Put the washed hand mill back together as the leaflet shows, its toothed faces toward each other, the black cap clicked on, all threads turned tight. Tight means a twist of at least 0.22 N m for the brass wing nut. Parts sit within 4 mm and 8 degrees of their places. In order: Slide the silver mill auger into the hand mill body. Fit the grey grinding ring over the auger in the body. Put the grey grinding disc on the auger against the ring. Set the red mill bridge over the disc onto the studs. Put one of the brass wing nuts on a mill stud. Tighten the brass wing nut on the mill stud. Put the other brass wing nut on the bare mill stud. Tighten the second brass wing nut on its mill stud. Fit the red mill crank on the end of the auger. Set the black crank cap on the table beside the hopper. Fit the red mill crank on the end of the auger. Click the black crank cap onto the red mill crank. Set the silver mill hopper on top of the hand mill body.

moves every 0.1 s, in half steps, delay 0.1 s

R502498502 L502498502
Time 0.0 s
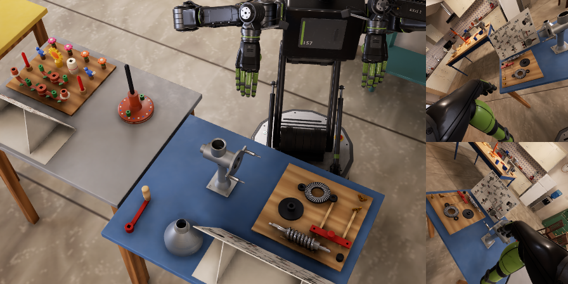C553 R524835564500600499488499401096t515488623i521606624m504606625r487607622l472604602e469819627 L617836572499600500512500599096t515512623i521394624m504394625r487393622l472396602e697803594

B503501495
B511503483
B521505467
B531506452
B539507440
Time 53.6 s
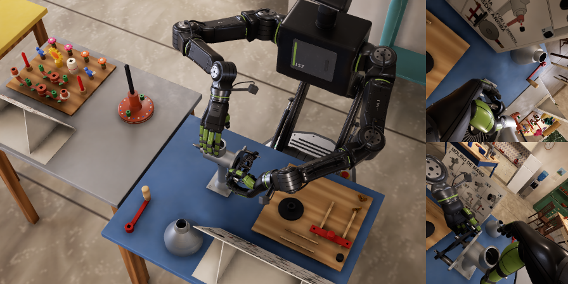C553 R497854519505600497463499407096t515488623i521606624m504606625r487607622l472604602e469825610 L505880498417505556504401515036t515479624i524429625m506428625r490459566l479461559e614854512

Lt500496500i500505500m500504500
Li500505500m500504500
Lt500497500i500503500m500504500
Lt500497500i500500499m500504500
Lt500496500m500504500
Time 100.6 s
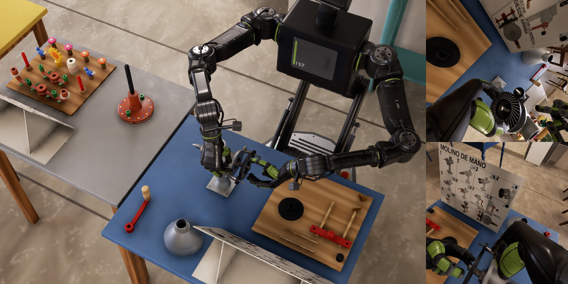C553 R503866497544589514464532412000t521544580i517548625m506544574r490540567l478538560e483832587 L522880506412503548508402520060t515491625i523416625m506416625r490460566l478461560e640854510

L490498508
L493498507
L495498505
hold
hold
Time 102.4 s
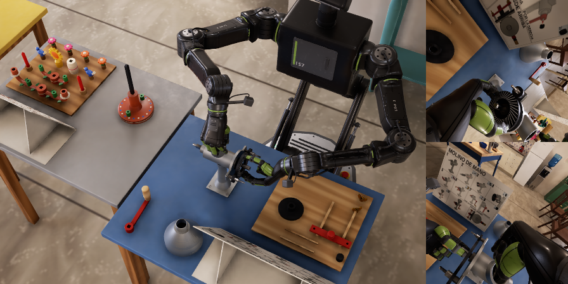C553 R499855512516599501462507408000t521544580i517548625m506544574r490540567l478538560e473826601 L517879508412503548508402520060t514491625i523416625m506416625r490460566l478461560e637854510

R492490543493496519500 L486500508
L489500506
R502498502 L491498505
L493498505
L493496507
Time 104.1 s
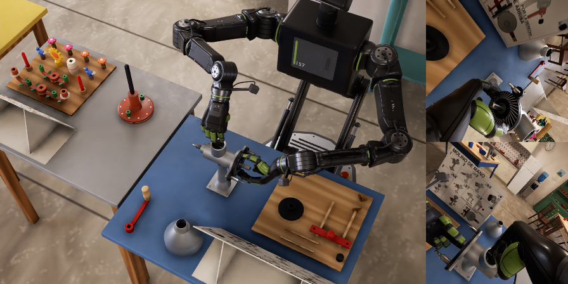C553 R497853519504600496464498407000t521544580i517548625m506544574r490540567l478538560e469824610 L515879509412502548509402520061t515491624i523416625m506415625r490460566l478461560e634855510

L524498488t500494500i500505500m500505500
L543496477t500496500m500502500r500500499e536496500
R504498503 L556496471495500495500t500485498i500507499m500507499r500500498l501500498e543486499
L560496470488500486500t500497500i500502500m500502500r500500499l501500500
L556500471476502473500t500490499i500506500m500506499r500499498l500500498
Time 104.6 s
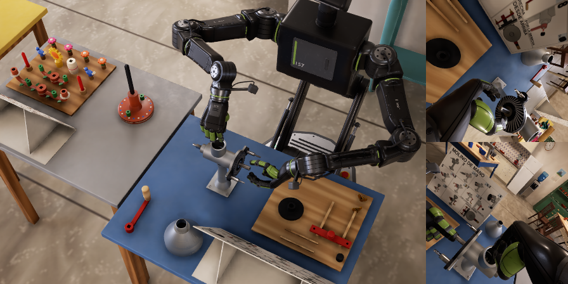C553 R497853519504600496464498407000t521544580i517548625m506544574r490540567l478538560e469824611 L524880504412506547505403523038t515478623i523425625m506424625r490460565l479461559e641853510

L549504476468504462500t500507501i500497501m500498501r500500501l500500501
L546512482462504453500
L544518483458504450500
L544522483458506448500e470440499
L546524484459508446500
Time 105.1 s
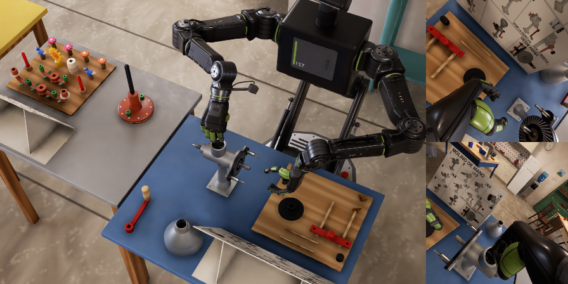C553 R497853519504600496464498407000t521544580i517548625m506544574r490540567l478538560e469824611 L539885497428557539469423555045t515483624i523423626m506423626r490460566l479461560e641837509

L548526484459510446500
L545528486461512446500
L541532487463512445500
L534532490463512445500
L526532492465514445500e425482509
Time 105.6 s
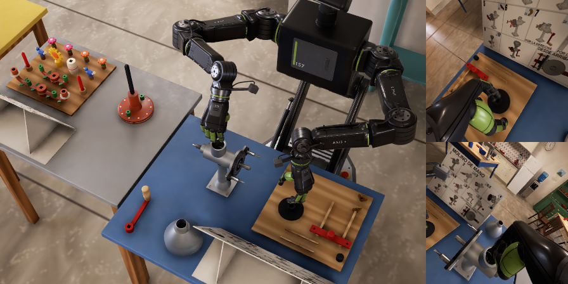C553 R497853519504600496464498407000t521544580i517548625m506544574r490540567l478538560e469824610 L551894492465592520449464578046t515483624i523423626m506423626r490460566l479461560e633829509

L517530495471512448500e421488512
L510524500478510462500
L506516503484506475500
L504508503492502486500
hold
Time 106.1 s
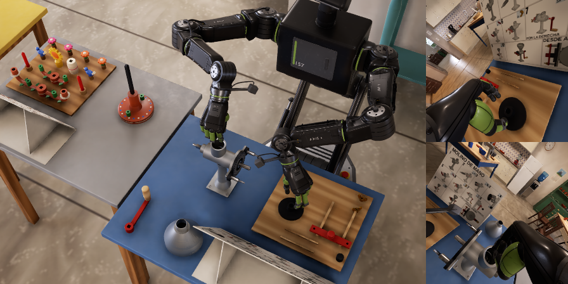C553 R497853519504600496464498407000t521544580i517548625m506544574r490540567l478538560e469824611 L555901490501600500450500586046t515483624i523423626m506423626r490460566l479461560e615827512

hold
L502498500
hold
L500508502
L500520502
L498534502
L498540502
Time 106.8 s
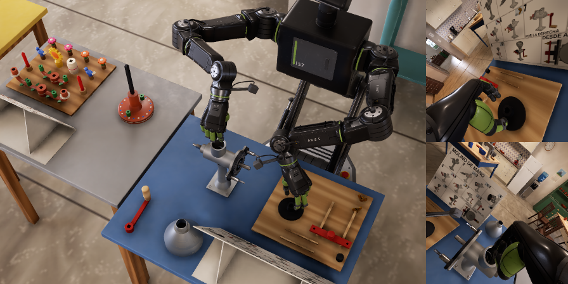C553 R497853519504600496464498407000t521544580i517548625m506544574r490540567l478538560e469824611 L555903490501600501450500586046t515483624i523423626m506423626r490460566l479461560e615829512

L500540502500500502500
L500532502
L502522502
L502512502
L502506500
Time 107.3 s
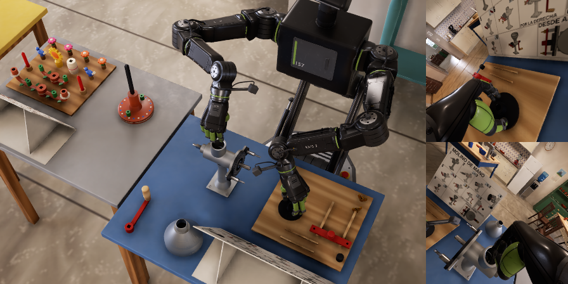C553 R497853519504600496464498407000t521544580i517548625m506544574r490540567l478538560e469824611 L555913491501600500450500586046t515483624i523423626m506423626r490460566l479461560e613835512

hold
hold
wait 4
L504498501
hold
hold
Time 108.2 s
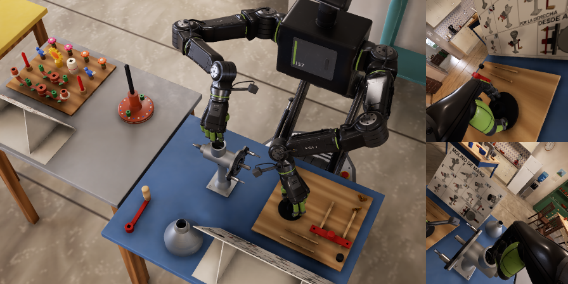C553 R497853519504600496464498407000t521544580i517548625m506544574r490540567l478538560e469824611 L555914490501600500450500586046t515483624i523423626m506423626r490460566l479461560e613835512

hold
Lt500494500i500506500m500505500
hold
Li500506500m500506500
Lt500496500i500507500m500506500
Lt500496500i500507500m500506500
Li500507500m500506500
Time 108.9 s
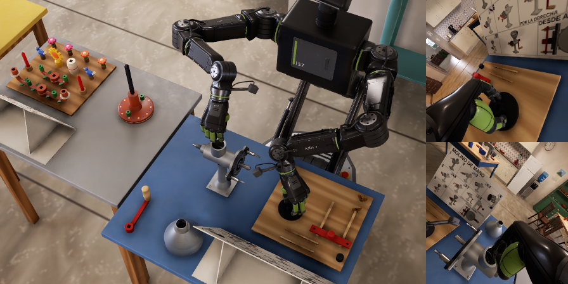C553 R497853519504600496464498407000t521544580i517548625m506544574r490540567l478538560e469824611 L555914490501600500450500586032t515477624i523430626m506430626r490460566l479461560e613835512

Lt500496500i500507500m500506500
Lt499496500i500502499m500506499
Lt499496500i500501499m500500499
Lt500490498i499508498m500505498r500499499l500500499
Lt502480493i498514496m500511495r500500497l500500497
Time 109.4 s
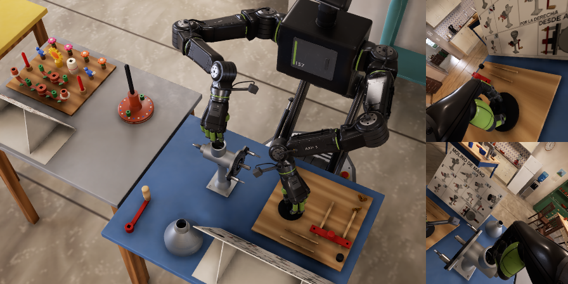C553 R497853519504600496464498407000t521544580i517548625m506544574r490540567l478538560e469824611 L555914490501600500450500586023t515473625i524436626m506435626r490460566l479461560e613835512

Lt503472489i498518494m499516493l501500497
Lt503472489r500500497
Lt503471489i497517494m499515494r500500497l501499497
Lr500500497
Lr500500497l500500498
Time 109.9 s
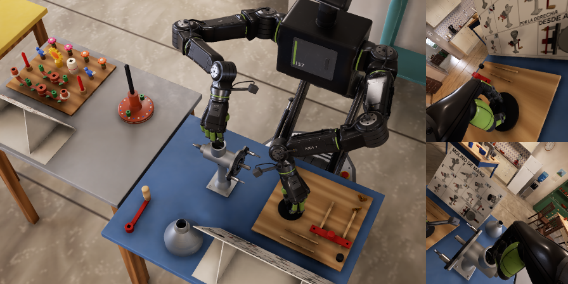C553 R497853519504600496464498407000t521544580i517548625m506544574r490540567l478538560e469824611 L555914490501600500450500586019t515472624i524439626m505437625r490460561l479460555e613835512

Lr500500497l500500498
L502494502
L502488502
L502478500503502505500m500514494r499499498l500499499
L500464500506506513500
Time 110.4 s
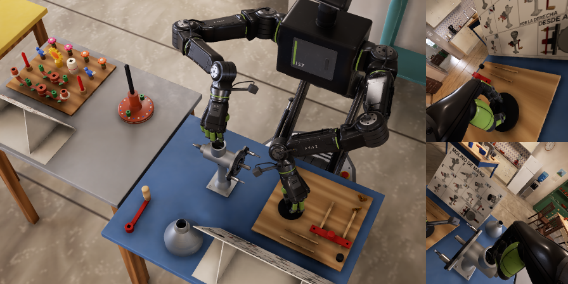C553 R497853519504600496464498407000t521544580i517548625m506544574r490540567l478538560e469824611 L555913491501600501450500586019t515472624i524439626m505437625r491460558l479460553e613835512

L498456502513510529500
L493448505521514542500r500498499l500499499
L489446506523518553500e599496489
L480446509524518559500e598504495
L472448511524518561500e591518500
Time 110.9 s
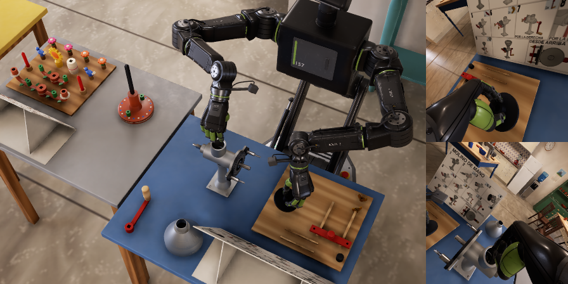C553 R497853519504600496464498407000t521544580i517548625m506544574r490540567l478538560e469824611 L551901492468593518466471589019t515472624i524439626m506437625r490458556l478458551e631832509

L465448514521518563500e577528503
L463448516521516565500e568536506
L461452515519514566500e558542506
L461454515516512568500e547546508
Re501502496 L460458517516510568500e535554508
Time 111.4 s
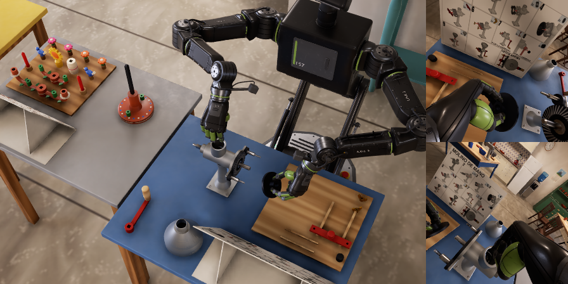C553 R497853519504600496464498407000t521544580i517548625m506544574r490540567l478538560e469824611 L539886497425551542509445583019t514472624i524439626m506437625r490458556l478458551e653841510

L462464518516508568500e525562510
L460470517513506565500t505471489r500499499e510562510
L467488516511502555500e497560508
L475490514509500540500
L486492510506500523500
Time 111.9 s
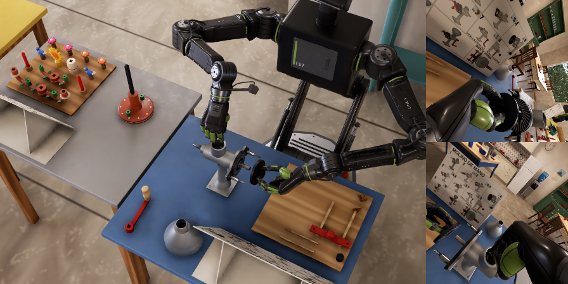C553 R497854519504600497464498407000t521544580i517548625m506544574r490540567l478538560e469824611 L530879501413506549539448576019t515472624i524439626m506437625r490457556l478458551e656854512

L495496507502500511500
L499496504
hold
hold
Re503508496 L495498505502498502500e494512497
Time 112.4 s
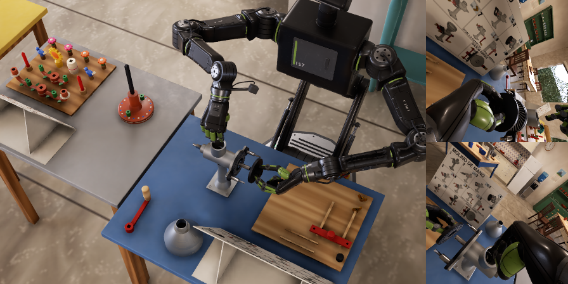C553 R497853519504600496464498407000t521544580i517548625m506544574r490540567l478538560e469824610 L528879501413500549543450575019t515472624i524439626m506437625r490457556l478458551e655858513

L490500508503496505500e492516499
L485502514503496507500e487526502
L482496511503494507500t506471489e485526503
L486502512
L493496507
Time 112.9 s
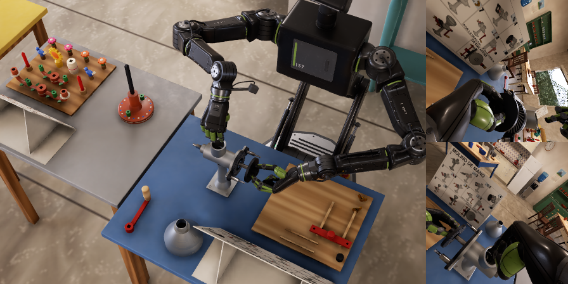C553 R497853519504600496464498407000t521544580i517548625m506544574r490540567l478538560e469825610 L525880503411495546542450575019t515472624i524439626m506437625r490457556l478458551e653863513

L497496504500500502500
L499496504
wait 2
L502496502
hold
L499496504
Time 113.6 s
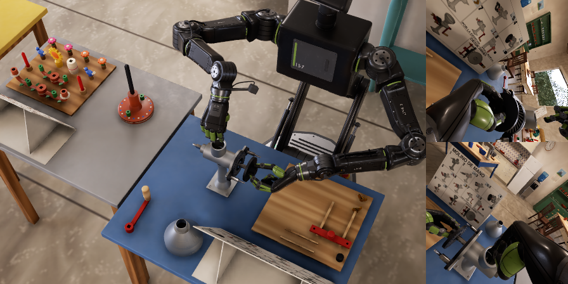C553 R497853519504600496464498407000t521544580i517548625m506544574r490540567l478538560e469825610 L524879503411494546542450575019t516472624i524439626m506437625r490457556l478458551e652865514

L495496507
L488496512
L479496515
L475496516
L477496516
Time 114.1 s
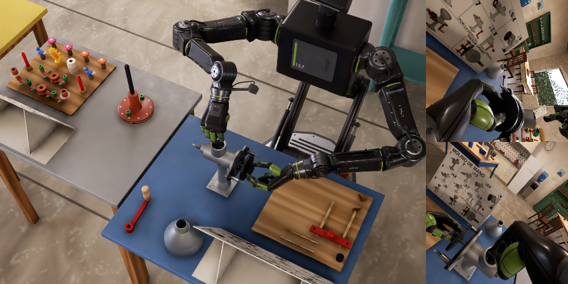C553 R497853519504600496464498407000t521544580i517548625m506544574r490540567l478538560e469825610 L521879505411494546542450575019t516472624i524439626m506437625r490457556l478458551e650868514

L481494515
L486496512
L488496508
L493496507
L497496506
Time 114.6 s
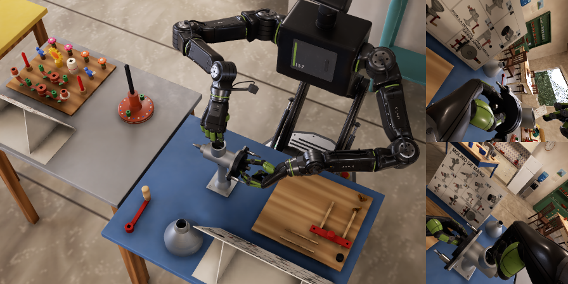C553 R497853519504600496464498407000t521544580i517548625m506544574r490540567l478538560e469825610 L516879508411494546542450576019t516472624i524439626m506438625r490457556l478458551e645872515

L497496506
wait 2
Lt502484495i498509497m500507497
Lt500501500i500501500m500501500
Lt500502500i500498500m500498500
Lt500504500i500496500m500496500
Lt500509500i500489499m500489500r500501502l500501501
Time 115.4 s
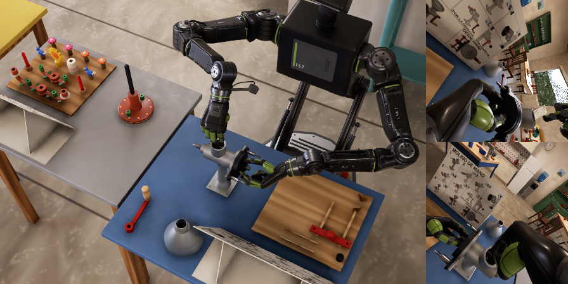C553 R497853519504600497464498407000t521544580i517548625m506544574r490540567l478538560e469825610 L516879508411494546542450576024t516475624i524437626m506436625r490457556l478458551e645872515

Lt500512500i500488499m500485500r500504503l501502503
Li500487499m501485500r500502506l501502505
Lt500507500i500494500m501488500r500501504l500501503
Lm501492501r500500503l500500502
Li500501501m501496501r500500502l500500502
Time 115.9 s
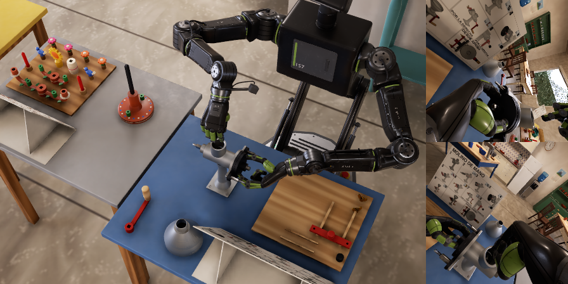C553 R497853519504600496464498407000t521544580i517548625m506544574r490540567l478538560e469825610 L516879508411494546542450576050t515486624i524423625m506419624r490460561l478461555e645872515

L499502506t500498500i500501500m500502501r500500505l501500504
Lt500496500m500504501
hold
Li500501500m499500500
Lt500493500i499504500m500503500r500500499l500500499
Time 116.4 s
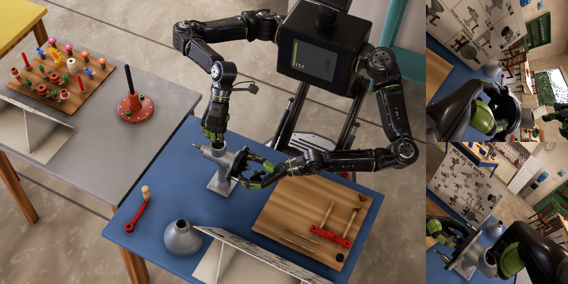C553 R497853519504600497464498407000t521544580i517548625m506544574r490540567l478538560e469825610 L516879507411494546542450576047t515484624i524424625m506421625r490460566l479461559e645873515

Lt500488498i499506499m500505499r500500497l500500497
Lt500488498m500506499
L501502504t500494499i500501500m500505500r500500497l501500497
L513502498t499509501i501495501m500499501r500500502l500500502
L528502489500500498500t499512502r500500502l500500502
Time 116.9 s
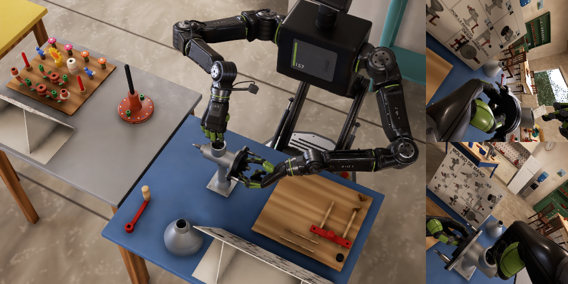C553 R497853519504600496464498407000t521544580i517548625m506544574r490540567l478538560e469825610 L516879508411494546543450575031t516473623i523429625m506426624r490460563l479461556e645872515

L542500481500500490500
L553500475502500478500t500503500r500500501l500500502e539430485
L561500468502498464500i500499500l500500501
L563502464503496448500
L568506461503494436500
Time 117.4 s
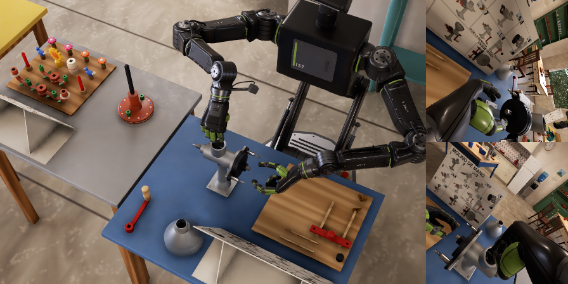C553 R497853519504600496464498407000t521544580i517548625m506544574r490540567l478538560e469825610 L531881499412516544526440575045t515483624i524424625m506423625r490460566l479461559e655856512

L577508453504492432500e505432493
R500498502 L585512446504488434500e497434493
L587514444501486437500
L587514442499482439500
L588514440499480439500
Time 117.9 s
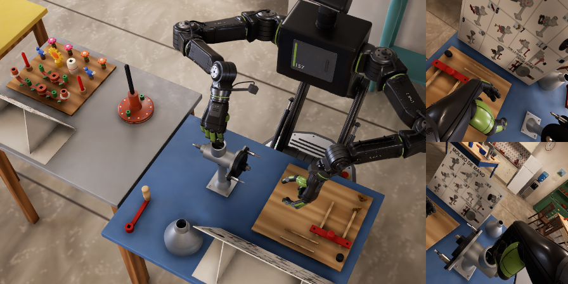C553 R497853519504600497464498407000t521544580i517548625m506544574r490540567l478538560e469825610 L551886486428559537484434574045t515483624i524424625m506423625r490460566l479461559e656843511

L585516442496476440500
L583516442492474442500
L579520445490472441500e453472492
L574522450487468439500e443476492
L560522458484466440500e430488492
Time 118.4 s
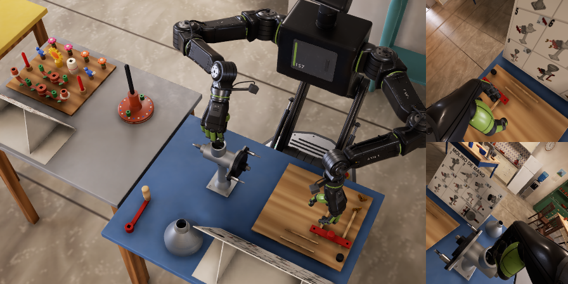C553 R497853519504600496464498407000t521544580i517548625m506544574r490540567l478538560e469825610 L575892470462590520438459567045t515483624i524424625m506423625r490460566l479461559e650835510

L546524470482466444500e424496495
L528520481482470454500
L514514490484478467500
L505510497489488480500
hold
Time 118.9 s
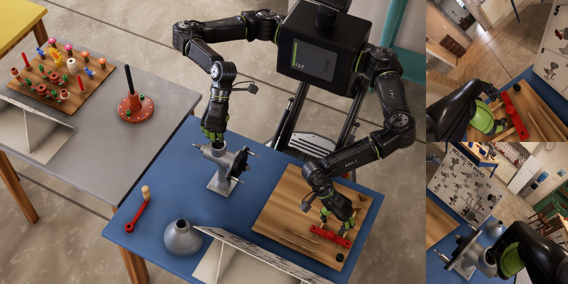C553 R497853519504600496464498407000t521544580i517548625m506544574r490540567l478538560e469825610 L585898463498600501414498550045t515483624i524424625m506423625r490460566l479461559e633833509

hold
hold
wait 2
L500500502
hold
hold
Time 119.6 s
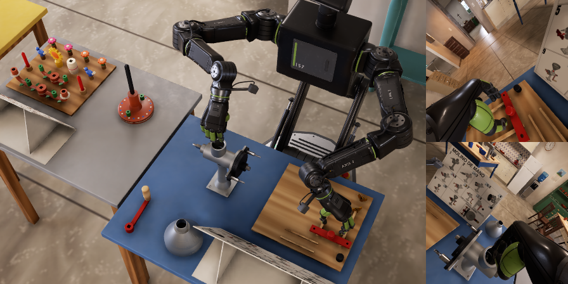C553 R497853519504600496464498407000t521544580i517548625m506544574r490540567l478538560e469825610 L586898463500600500413500549045t515483624i524424625m506423625r490460566l479461559e631834509

hold
L500508502
L500520500
L498534498
L499542496500498500500
L500542498
